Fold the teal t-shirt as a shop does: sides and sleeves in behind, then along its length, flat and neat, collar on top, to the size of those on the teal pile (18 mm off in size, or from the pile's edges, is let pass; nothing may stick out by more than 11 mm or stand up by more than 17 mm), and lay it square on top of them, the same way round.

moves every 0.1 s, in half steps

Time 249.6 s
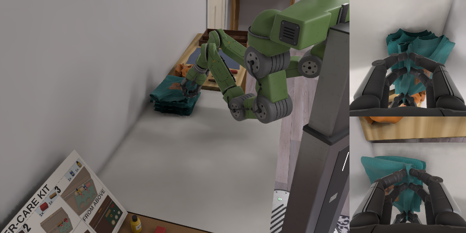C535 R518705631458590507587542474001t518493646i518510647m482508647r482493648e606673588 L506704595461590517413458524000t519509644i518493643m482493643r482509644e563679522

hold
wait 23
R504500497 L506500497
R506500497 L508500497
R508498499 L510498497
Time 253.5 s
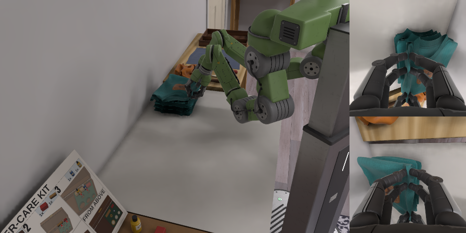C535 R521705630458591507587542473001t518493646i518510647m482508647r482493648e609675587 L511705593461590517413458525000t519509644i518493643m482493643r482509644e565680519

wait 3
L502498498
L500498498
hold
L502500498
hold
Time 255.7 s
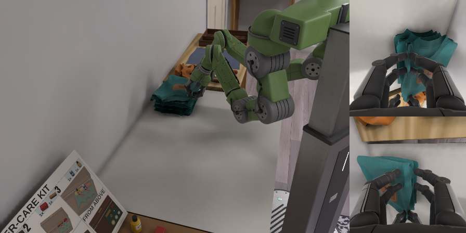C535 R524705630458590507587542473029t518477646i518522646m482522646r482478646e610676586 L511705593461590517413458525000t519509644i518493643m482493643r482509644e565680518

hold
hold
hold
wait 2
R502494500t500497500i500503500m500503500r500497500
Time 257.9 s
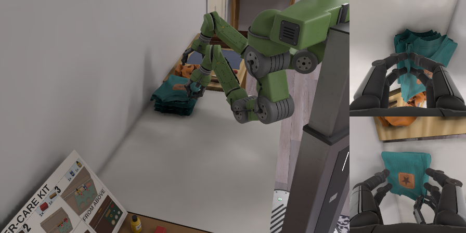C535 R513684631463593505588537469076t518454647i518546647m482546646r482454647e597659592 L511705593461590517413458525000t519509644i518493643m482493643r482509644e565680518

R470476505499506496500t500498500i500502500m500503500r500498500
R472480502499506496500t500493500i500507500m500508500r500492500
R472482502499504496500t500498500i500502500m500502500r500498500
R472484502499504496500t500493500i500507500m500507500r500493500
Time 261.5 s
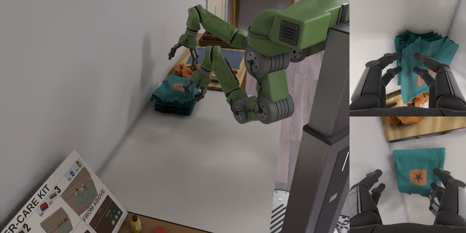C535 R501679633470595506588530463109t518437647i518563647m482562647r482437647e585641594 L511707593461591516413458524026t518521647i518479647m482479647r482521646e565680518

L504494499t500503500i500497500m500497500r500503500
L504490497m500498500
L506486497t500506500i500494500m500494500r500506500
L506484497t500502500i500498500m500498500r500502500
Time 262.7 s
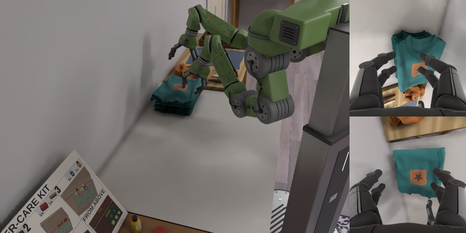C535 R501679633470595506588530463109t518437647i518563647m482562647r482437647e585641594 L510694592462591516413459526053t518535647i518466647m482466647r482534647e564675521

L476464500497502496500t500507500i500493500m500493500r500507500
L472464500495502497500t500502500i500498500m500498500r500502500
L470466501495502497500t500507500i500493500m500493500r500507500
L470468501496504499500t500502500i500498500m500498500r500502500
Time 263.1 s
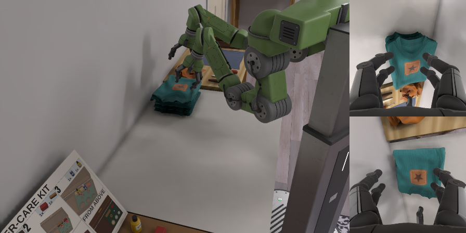C535 R501679633470595506588530463109t518437647i518563647m482562647r482437647e585641594 L503686592465593514412462528063t518540647i518461647m482461647r482539647e559669526

L470472501496504499500t500507500i500493500m500493500r500507500
L472476500495504497500t500502500i500497500m500497500r500503500
L470478501495504497500t500507500i500492500m500492500r500508500
L470480503495504497500t500502500i500497500m500497500r500503500
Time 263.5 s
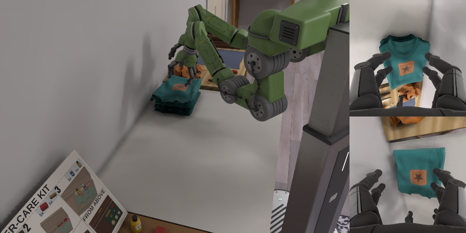C535 R501679633470595506588530463109t518437647i518563647m482562647r482437647e585641594 L496682593468594512412466533075t518546647i518455647m482455647r482545647e554664531

L472484502495504497500t500507500i500492500m500493500r500508500
L474486500496504499500t500503500i500497500m500497500r500503500
L478488499496504499500t500508500i500492500m500492500r500508500
L482490501t500511500i500489500m500488500r500511500
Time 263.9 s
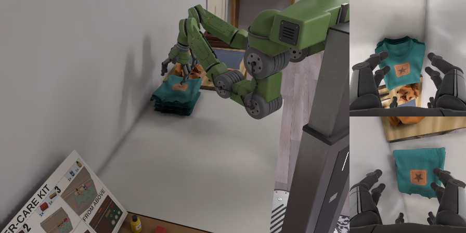C535 R500679633470595506588530463109t518437647i518563647m482562647r482437647e585641594 L490679593471595509412469536088t518552647i518449647m482449647r482552647e549659534

Lt500513500i500487500m500487500r500513500
L500496500m500491499
hold
hold
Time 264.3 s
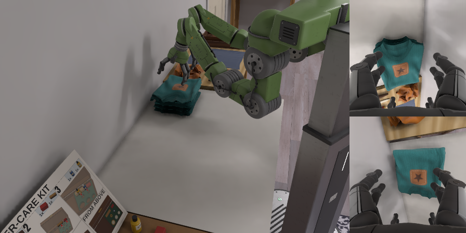C535 R501679633470595506588530463109t518437647i518563647m482562647r482437647e585641594 L489679593470595509412469536109t518563647i518438647m482438647r482562647e548659535

Lm500499500
hold
L504500499498500500500
hold
hold
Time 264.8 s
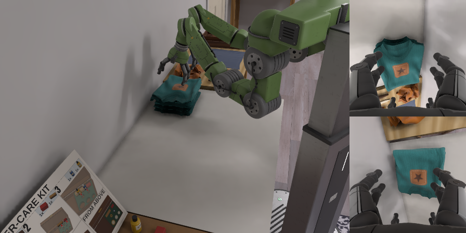C535 R501679633470595506588530463109t518437647i518563647m482562647r482437647e585641594 L489679593470595509412469537110t518563647i518437647m482437647r482563647e548658535

hold
L502504502500500498500i500499500m500499500r500501500
L501510504499498496500t500501500i500498500r500502500
L499512506499498494500m500499500
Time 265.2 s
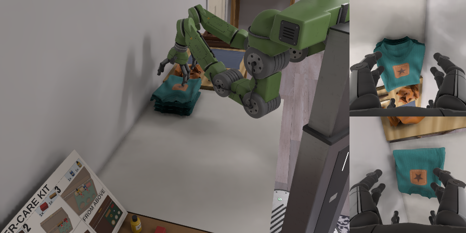C535 R501679633470595506588530463109t518437647i518563647m482562647r482437647e585641594 L489681594472596508411471536112t518564647i518436647m482436647r482564647e547658535

L499514506499498492500t500502500i500498500m500498500r500502500
L499516506499498492500m500499500
L499518508499496492500m500498500r500501500
L499518508498496490500m500499500
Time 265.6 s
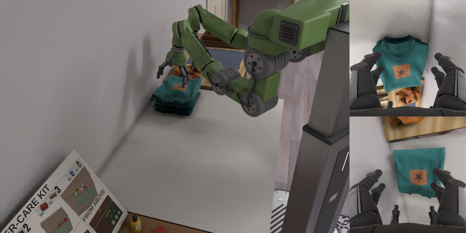C535 R501679633470595506588530463109t518437647i518563647m482562647r482437647e585641594 L488685596479598506409478534115t518566647i518435647m482434647r482565647e545657537

L499520506498498490500t500501500i500499500m500499500r500501500
L497522507498498490500
L499522506498496490500t500501500i500498500m500499500r500502500
L501522508498496490500r500501500
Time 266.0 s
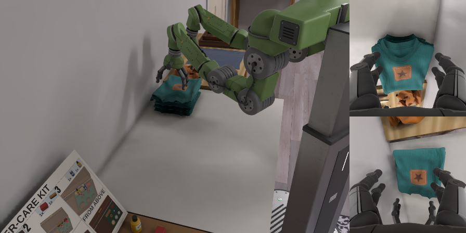C535 R500679633470595506588530463109t518437647i518563647m482562647r482437647e585641594 L487690597487599504406486533118t518567647i518433647m482433646r482567647e542656539

L501522508498496490500t500501500m500499500r500501500
L501522506497498492500m500499500
L501522504499498494500t500501500i500499500m500499500r500501500
L501522504499498494500
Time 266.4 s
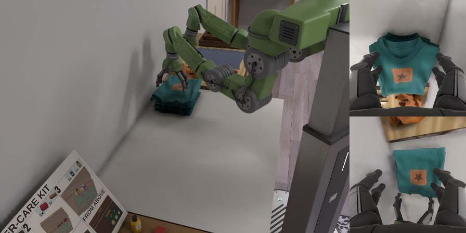C535 R501679633470595506588530463109t518437647i518563647m482562647r482437647e585641594 L487696599493600502405493531120t518568647i518432647m482432646r482568647e540656541

L503520504499498494500t500501500i500499500m500499500r500501500
L503518506499498494500
L503518506499498496500t500501500i500499500m500499500r500501500
L503518504499498496500t500501500
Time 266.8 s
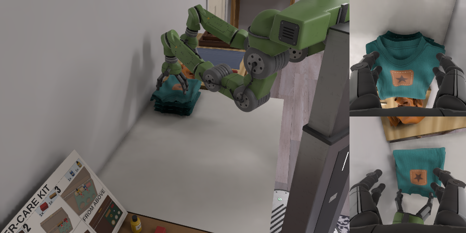C535 R500679633470595506588530463109t518437647i518563647m482562647r482437647e585641594 L487700600497600501404497529123t518569647i518431647m482431646r482569647e538656542

L502516502499498496500t500501500i500499500m500499500r500501500
L502512502499498496500t500501500r500501500
L504510501
hold
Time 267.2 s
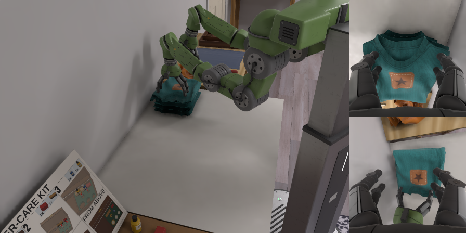C535 R500679633470595506588530463109t518437647i518563647m482562647r482437647e585641594 L487703601500600501404500528125t518570647i518430647m482430646r482571647e537656543

hold
hold
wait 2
L502502500
L502504500
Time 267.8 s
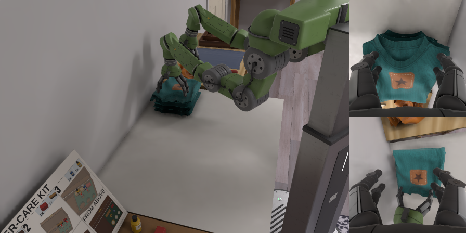C535 R501679633470595506588530463109t518437647i518563647m482562647r482437647e585641594 L487704601500600501404499528125t518571647i518430647m482430646r482571647e537657543

L502504498
L504504497500500500500
L504506499
L502508500
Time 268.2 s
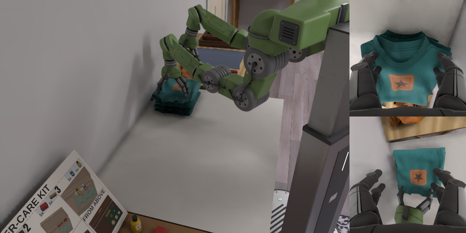C535 R501679633470595506588530463109t518437647i518563647m482562647r482437647e585641594 L487705600500600501404500528125t518571647i518430647m482430646r482571647e537658543

L502508500
L504508499498500500500
L504508499
L502508500
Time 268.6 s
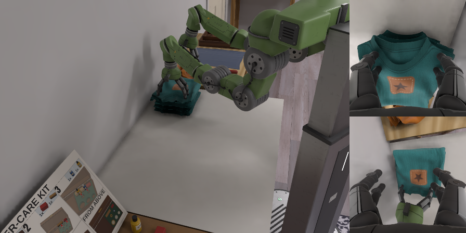C535 R500679633470595506588530463109t518437647i518563647m482562647r482437647e585641594 L487708601500600500404500528125t518571647i518430647m482430646r482571647e537659543

L502508500
L504508497
L504510497
L502510500
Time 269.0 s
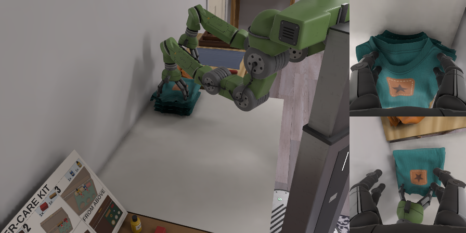C535 R501679633470595506588530463109t518437647i518563647m482562647r482437647e585641594 L487710601500600500404500528125t518571647i518430647m482430646r482571647e537660543

L502510500
L504512497m500500501
L502498500
L502498500
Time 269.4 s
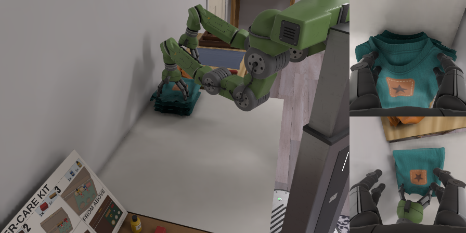C535 R501679633469595506588530463109t518437647i518563647m482562647r482437647e585641594 L487709601500600500404500528125t518571647i518429647m482429647r482571647e537660543

hold
hold
hold
Lm500501500
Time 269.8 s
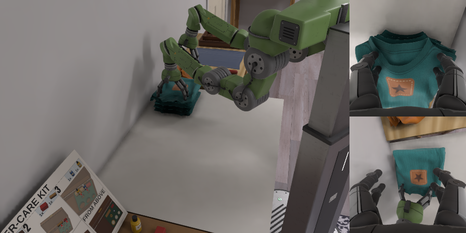C535 R501679633470595506588530463109t518437647i518563647m482562647r482437647e585641594 L487709601500600500404500528125t518571647i518429647m482429647r482570647e537660543

hold
Lt500500499m500501500
L506502497
hold
L508502497500500498500
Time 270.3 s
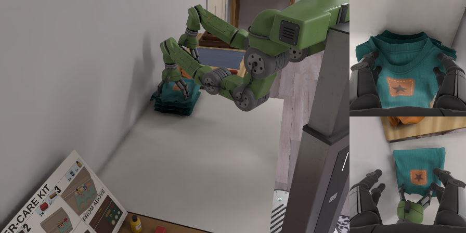C535 R501679633470595506588530463109t518437647i518563647m482562647r482437647e585641594 L487709601500600500404500528125t518571646i518430647m482430647r482571646e537660543

L508502497
L508502497t501499501
L510502497
L510502497m500499500
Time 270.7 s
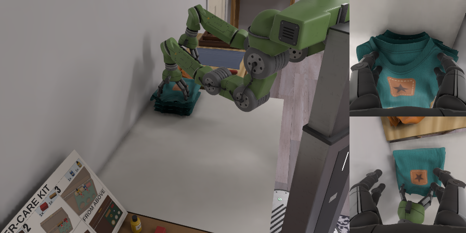C535 R500679633470595506588530463109t518437647i518563647m482562647r482437647e585641594 L488709600500600500404500528125t519571646i518430647m482431647r482572646e538660542

L508502497t500499501r500498501
L508502499i500499499
Lm500498499r500497501
L506504497t499499500r500496501
hold
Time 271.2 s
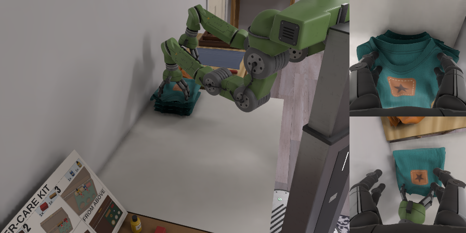C535 R501679633470595506588530463109t518437647i518563647m482562647r482437647e585641594 L489710600500600500404500528125t518570647i518430646m482430647r482571646e538660542

Lm500497499
hold
Li500499500r500496501
hold
L506502499500502502500r500496502
L506500499501502504500i500499500m500498499
L506500497501500506500
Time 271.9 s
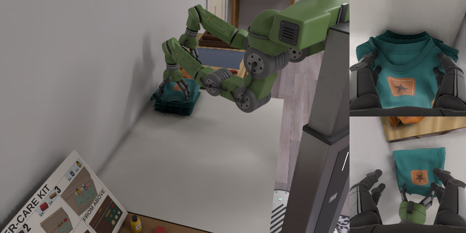C535 R500679633470595506588530463109t518437647i518563647m482562647r482437647e585641594 L489709600498600501404498529125t518570647i518429646m482430646r482570647e539661542

L506498497501500506500
L506498497501500508500
L506498497502500510500m500498500r500499500
L506496499502500510500t500501500r500502499
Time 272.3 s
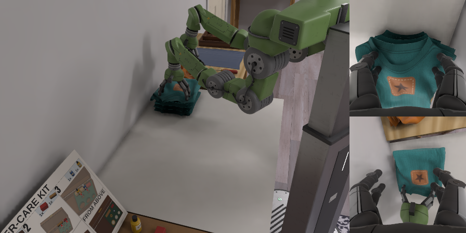C535 R501679633470595506588530463109t518437647i518563647m482562647r482437647e585641594 L489708600493600502404492528125t518570647i518429646m482429646r482568648e541663540

L506498497502500510500
L506498497501502508500
L506500499501502508500i500500501
L504502499501500506500
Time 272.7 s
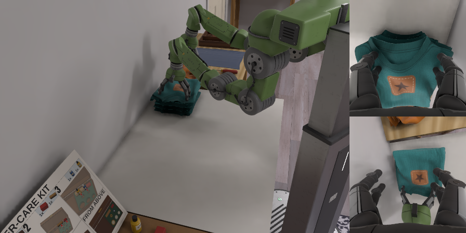C535 R501679633470595506588530463109t518437647i518563647m482562647r482437647e585641594 L489708600488599503405487529126t518571647i518429647m482429647r482570647e543664539

L504502497i500501501
Li500501500
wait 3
L504506497i500501500m500499500
hold
L504506497
hold
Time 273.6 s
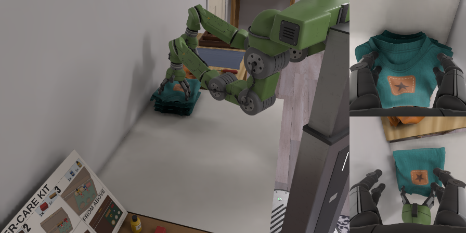C535 R501679633470595506588530463109t518437647i518563647m482562647r482437647e585641594 L489708600488599503405487528126t518571647i518429646m482429647r482570647e543664539

L502508500
hold
L504506497
hold
Li500502501
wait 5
L506506497m500500499
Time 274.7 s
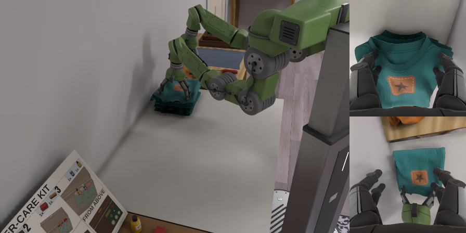C535 R501679633470595506588530463109t518437647i518563647m482562647r482437647e585641594 L489708600488599503405488528126t518571647i518429647m482429647r482570647e543664539

L508506497501500504500i500502501
L508508497
L508508497m500499500
L508506497i500501500
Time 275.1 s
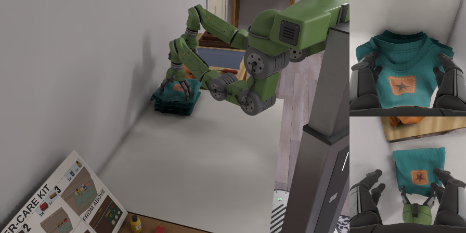C535 R501679633470595506588530463109t518437647i518563647m482562647r482437647e585641594 L490708600488599504405487528124t518571647i518431647m482431646r482570647e544665539

L508508497501500504500m500498500
L508508497m500497500
L508508497i500499500m500496500
L508510497i500498499m500495499
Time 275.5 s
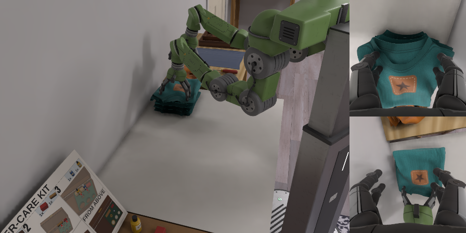C535 R501679633470595506588530463109t518437647i518563647m482562647r482437647e585641594 L490708600487599504405487528123t518571647i518432647m482432647r482570647e544665538

L510508497
Li500497499m500494498
Lm500493498
hold
Li500498500m500493498
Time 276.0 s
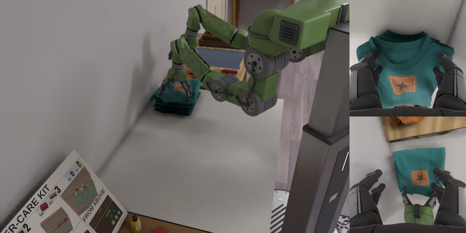C535 R501679633470595506588530463109t518437647i518563647m482562647r482437647e585641594 L491708599487599504405487528125t518571647i518429646m482430647r482570647e545665538

hold
L506508497499502504500m500494498
Lm500494498
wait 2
Lm500495498
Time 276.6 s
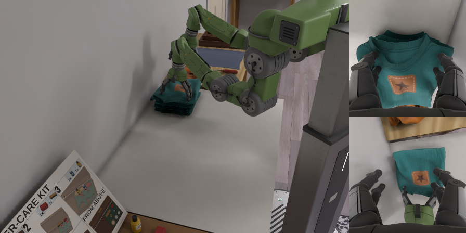C535 R501679633470595506588530463109t518437647i518563647m482562647r482437647e585641594 L491708599487599504405486528126t518571647i518429647m482429647r482570647e545665538

L506508497501500504500
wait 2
Lm500497499
Lm500498499
Li500500499
hold
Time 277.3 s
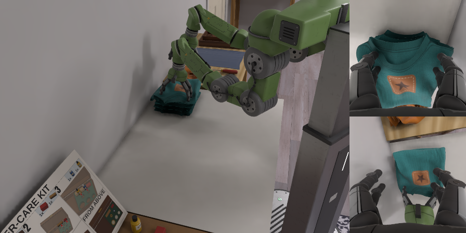C535 R501679633470595506588530463109t518437647i518563647m482562647r482437647e585641594 L491708599486599504405486528126t518571647i518429646m482428646r482570647e545666538

Lm500499500
hold
Lm500499500
L504504499i500500501
L504500499m500499500
L504496497m500500501
L504492497t500499500i500501501m500501501
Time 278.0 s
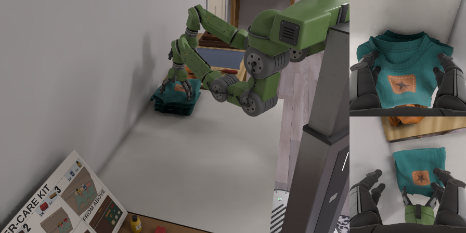C535 R501679633470595506588530463109t518437647i518563647m482562647r482437647e585641594 L491707599486599504405486528126t518571647i518429647m482428646r482570647e545666538

L506488499t500498500i500502501m500503501r500499500
L506486499501500504500t500489503i500517504m500518504r500484504
L506486497t500498500i500502500m500502500r500498500
L506486497t500497500i500502499m500502499r500498499
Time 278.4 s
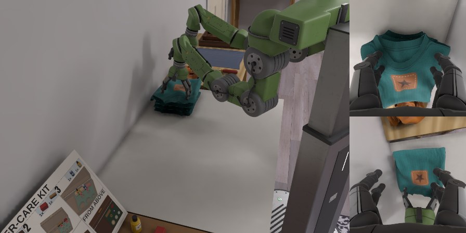C535 R501679633470595506588530463109t518437647i518563647m482562647r482437647e585641594 L491705599485599504405484528110t518564648i518439649m482438649r482562649e546665537

L504486499498500502500t500501498i500497497m500498497r500502497
L504490499t500498499i500501498r500499498
L508494497500502502500t500493499i500503499m500503499r500497499
L510496497t500494500i500505500m500505500r500495500
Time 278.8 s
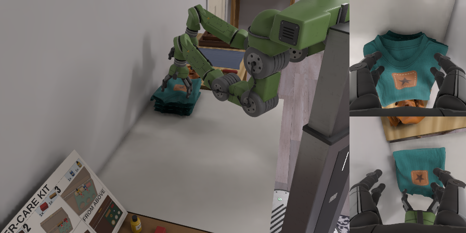C535 R500679633470595506588530463109t518437647i518563647m482562647r482437647e585641594 L492703599483599504406483529110t518563647i518437647m482437646r482563646e547665537

L512494496t500491500i500505500m500506500r500494500
L513494494t500498500i500506500m500506500r500494500
L517498493t500494500i500505500m500506500r500494500
L519498493t500494500i500506500m500506500r500494500
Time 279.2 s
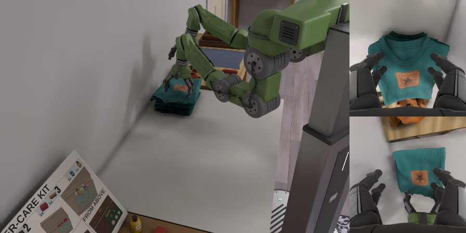C535 R501679633470595506588530463109t518437647i518563647m482562647r482437647e585641594 L494702598483598504406482529096t518556647i518444646m482444646r482556646e548665536

L523498492t500492500i500505500m500506500r500494500
L523496492t500493500i500506500m500506500r500494500
L523496490t500494500i500505500m500506500r500494500
L523498490t500494500i500506500m500506500r500494500
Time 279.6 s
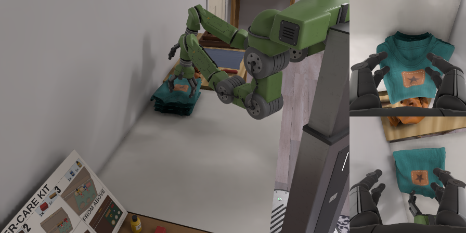C535 R501679633470595506588530463109t518437647i518563647m482562647r482437647e585641594 L499702596483598504406482529081t518547647i518450646m482451646r482549646e551666533

L521498493t500495500i500505500m500506500r500494500
L519500493t500495500i500506500m500506500r500494500
L517500495t500494500i500505500m500506500r500494500
L516500496t500496500i500506500m500506500r500494500
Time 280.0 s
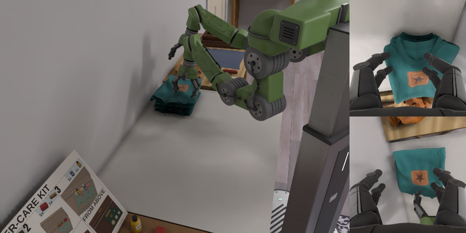C535 R501679633470595506588530463109t518437647i518563647m482562647r482437647e585641594 L503702595483598505406482529068t518540647i518456646m482457646r482542646e554666531

L513500494t500496500i500510500m500505500r500495500
L513500494t500495500i500506500m500506500r500494500
L512500496t500495500i500509500
L512504496t500495500i500505500m500505500r500495500
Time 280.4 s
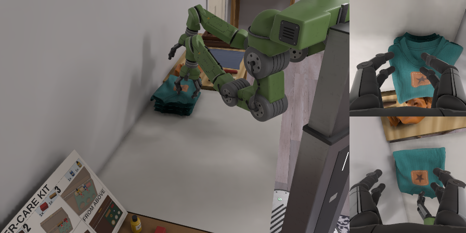C535 R501679633470595506588530463109t518437647i518563647m482562647r482437647e585641594 L505703594483598504406483529054t518534647i518464646m482464646r482536646e555667530

L512504496t500495500i500505500m500505500r500495500
L510504497t500495500i500505500m500505500r500495500
L510504497t500495500i500505500m500509500r500491500
L508502499t500495500i500505500m500505500r500495500
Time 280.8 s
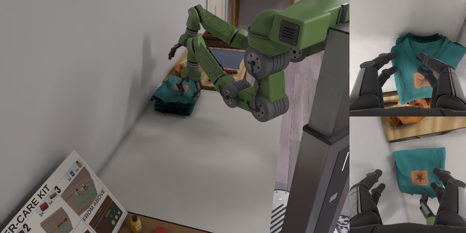C535 R501679633470595506588530463109t518437647i518563647m482562647r482437647e585641594 L507704593483598504406483529042t518529647i518470647m482469646r482530646e556668529

L508502499t500495500i500505500m500509500r500491500
Lt500495500i500505500m500504500r500496500
L506500497t500495500i500505500m500504500r500496500
L504500497t500496500i500505500m500504500r500496500
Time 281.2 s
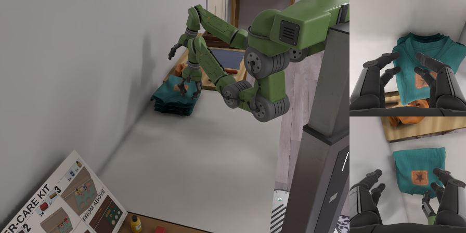C535 R501679633470595506588530463109t518437647i518563647m482562647r482437647e585641594 L508704593483598504406483529031t518522647i518476647m482476646r482523646e557668528

Lt500496499i500506499m500506499r500494499
Lt500489496i500515495m500516495r500484495
Lt501500500i500501500m500501500r500499500
L502500500t500503501
